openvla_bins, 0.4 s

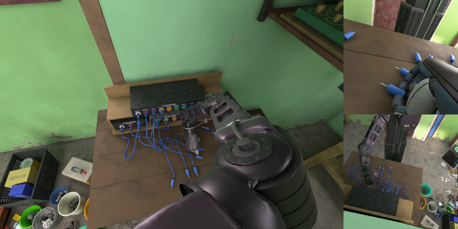R 140 182 792, 39 59 71, -16 80 -58, 2, tips 15 28 90, 15 48 92, 5 37 56, -8 33 50, -17 33 45. Base. Head -41 54. Camera 745, 0 -59 -81

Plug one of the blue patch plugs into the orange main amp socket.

126 118 116 131 141 144 0 128 128 128 128 128 128 128 128 127 128 128 127 128 129 127 128 128 128 128 128
